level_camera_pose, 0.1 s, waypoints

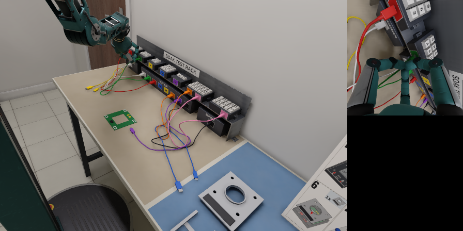R -165 449 1058, 45 81 38, 88 -33 -34, 1, tips 0 -8 137, 6 4 135, -10 6 137. Base. Camera 554, 6 60 80, 100 -9 0
R459612514545581538588467466001t500500500i500500500m500500500 B500500500

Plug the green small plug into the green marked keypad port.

R459612515545581538588468465000t500508494i491495493m511494492
